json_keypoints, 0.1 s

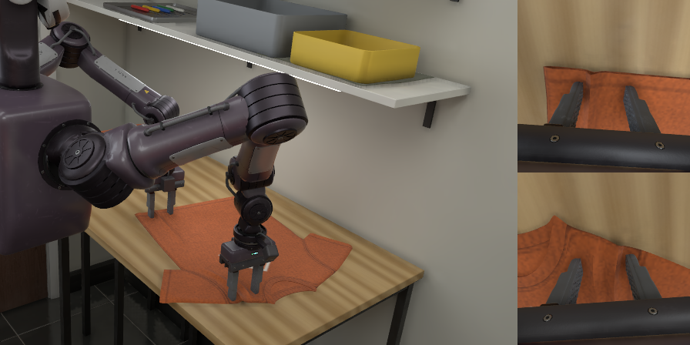R 396 -282 14, 1 0 -100, -98 22 0, 48. L 486 126 14, 0 0 -100, 98 -22 0, 46. Base. Camera -406 -981 722, 70 61 -37, 68 -72 10
{"right": {"points": [395.0, -282.2, 134.3, 429.1, -289.1, 14.5, 362.3, -274.2, 14.2]}, "left": {"points": [486.1, 125.3, 134.3, 518.5, 118.5, 14.4, 454.3, 132.9, 14.3]}, "base": [0.0, 0.0, 0.000]}

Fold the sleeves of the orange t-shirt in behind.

{"right": {"points": [395.1, -282.6, 132.5, 429.0, -289.7, 12.6, 362.4, -274.7, 12.4]}, "left": {"points": [486.0, 126.0, 131.7, 519.8, 118.8, 11.8, 452.7, 133.8, 11.7]}, "base": [-0.1, 0.0, 0.000]}
